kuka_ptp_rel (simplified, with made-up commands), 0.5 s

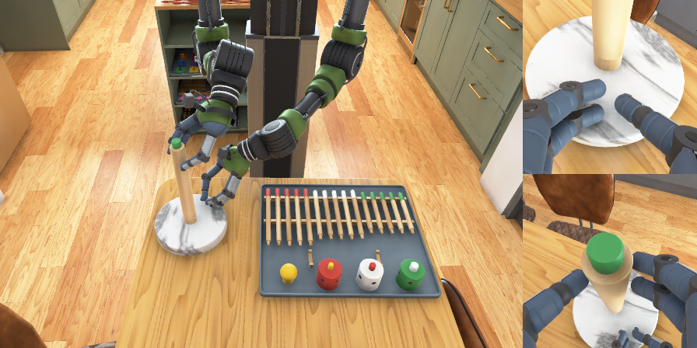R joints -16 5 117 -24 -69 144, 591 -223 1187, 37 -64 -67, -86 -51 2, 34, tips 0 -26 145, 12 25 147, -12 25 146. L joints -33 9 75 62 -55 35, 539 -187 1000, 63 -54 -56, -66 -75 -1, 7, tips 0 13 145, 12 -12 147, -12 -12 146. Torso joints 816. Base. Camera 1237 -34 1762, -72 -2 -69, -3 100 0

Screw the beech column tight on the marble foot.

R: PTP_REL {A1 24.21, A2 -0.74, A3 0.86, A4 59.47, A5 -20.47, A6 -57.95}
R: GRIP(37.5)
R: SET_thumb({thumb_x 0.0, thumb_y -0.6, thumb_z 1.0})
R: SET_middle({middle_x 0.0, middle_y 1.4, middle_z 0.0})
L: PTP_REL {A1 0.05, A2 0.06, A3 -0.12, A4 0.06, A5 -0.03, A6 -0.08}
L: GRIP(16.8)
